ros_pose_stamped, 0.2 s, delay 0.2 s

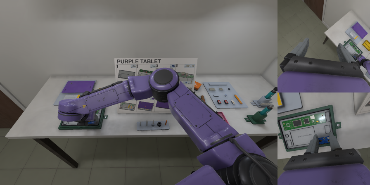R 546 29 45, 37 -17 -91, -43 -90 0, 37. L 460 410 352, 62 16 -77, 24 -97 0, 94. Base. Head -26 46. Camera 123 -35 600, 63 -30 -72, -43 -90 0
right_pose: {position: {x: 0.5459, y: 0.0286, z: 0.0448}, orientation: {x: 0.955, y: -0.214, z: 0.202, w: 0.045}}
right_gripper: {position: 0.0370}
left_pose: {position: {x: 0.4605, y: 0.4104, z: 0.3525}, orientation: {x: -0.933, y: -0.115, z: -0.338, w: 0.043}}
left_gripper: {position: 0.0940}
base: {forward: 0.0000, left: 0.0000, turn_left: 0.000}
head: {pan: -0.449, tilt: 0.799}

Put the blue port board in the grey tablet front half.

right_pose: {position: {x: 0.5478, y: 0.0281, z: 0.0339}, orientation: {x: 0.955, y: -0.215, z: 0.202, w: 0.045}}
right_gripper: {position: 0.0349}
left_pose: {position: {x: 0.4604, y: 0.4104, z: 0.3525}, orientation: {x: -0.933, y: -0.115, z: -0.338, w: 0.043}}
base: {forward: 0.0002, left: 0.0000, turn_left: 0.000}
